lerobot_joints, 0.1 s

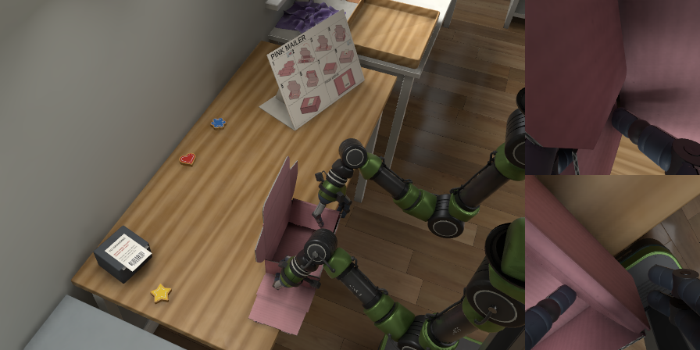R joints -4 11 113 35 -99 143, 511 -116 832, -10 6 -99, -54 -84 1, 60, tips 0 -40 145, 12 38 147, -12 37 147. L joints -14 7 110 -28 -95 -77, 583 118 803, 45 -31 -84, 12 95 -28, 0, tips 0 7 144, 12 -8 147, -12 -6 145. Torso joints 516. Base. Camera 291 892 2156, 27 -61 -75, -91 -41 0
{"right_j1.pos": -4.5, "right_j2.pos": 11.1, "right_j3.pos": 112.6, "right_j4.pos": 34.6, "right_j5.pos": -99.2, "right_j6.pos": 142.9, "right_grip.pos": 47, "right_thumb_x.pos": 0.0, "right_thumb_y.pos": -39.6, "right_thumb_z.pos": 145.3, "right_index_x.pos": 11.5, "right_index_y.pos": 37.9, "right_index_z.pos": 146.6, "right_middle_x.pos": -11.5, "right_middle_y.pos": 36.6, "right_middle_z.pos": 146.5, "left_j1.pos": -14.5, "left_j2.pos": 7.0, "left_j3.pos": 109.8, "left_j4.pos": -28.1, "left_j5.pos": -95.1, "left_j6.pos": -76.7, "left_grip.pos": 0, "left_thumb_x.pos": 0.0, "left_thumb_y.pos": 6.9, "left_thumb_z.pos": 143.5, "left_index_x.pos": 11.5, "left_index_y.pos": -8.0, "left_index_z.pos": 147.1, "left_middle_x.pos": -11.5, "left_middle_y.pos": -6.5, "left_middle_z.pos": 145.1, "t1.pos": 515.7, "forward.pos": 0.0, "left.pos": 0.0, "turn_left.pos": 0.0}

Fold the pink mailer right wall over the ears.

{"right_j1.pos": -5.0, "right_j2.pos": 6.2, "right_j3.pos": 117.3, "right_j4.pos": 33.9, "right_j5.pos": -93.6, "right_j6.pos": 127.9, "right_grip.pos": 54, "right_thumb_x.pos": 0.0, "right_thumb_y.pos": -43.5, "right_thumb_z.pos": 145.3, "right_index_x.pos": 11.5, "right_index_y.pos": 41.5, "right_index_z.pos": 146.6, "right_middle_x.pos": -11.5, "right_middle_y.pos": 41.4, "right_middle_z.pos": 146.5, "left_j1.pos": -14.6, "left_j2.pos": 6.9, "left_j3.pos": 108.8, "left_j4.pos": -28.0, "left_j5.pos": -94.8, "left_j6.pos": -76.8, "left_grip.pos": 0, "left_thumb_x.pos": 0.0, "left_thumb_y.pos": -10.2, "left_thumb_z.pos": 135.3, "left_index_x.pos": 11.5, "left_index_y.pos": 11.0, "left_index_z.pos": 138.1, "left_middle_x.pos": -11.5, "left_middle_y.pos": 7.8, "left_middle_z.pos": 138.5, "t1.pos": 515.1, "forward.pos": -0.1, "left.pos": -0.1, "turn_left.pos": 0.0}
